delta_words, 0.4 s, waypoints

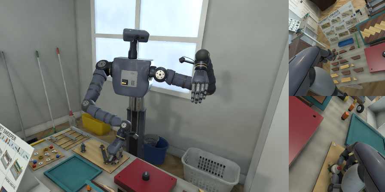R -129 701 856, 5 100 1, -62 4 -79, 15, tips 17 26 106, 17 67 108, 6 44 69, -10 41 60, -21 40 54. L 264 248 811, 0 100 0, 27 0 96, 96, tips 15 12 123, 21 -106 124, 4 -106 125, -13 -107 122, -28 -104 102. Base. Camera 718, 2 30 95, 100 -6 0

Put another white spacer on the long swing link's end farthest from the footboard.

R left 3 up 18 open 1t500500500i500500500m500500505r500499505l500499505 L right 0 B500500500
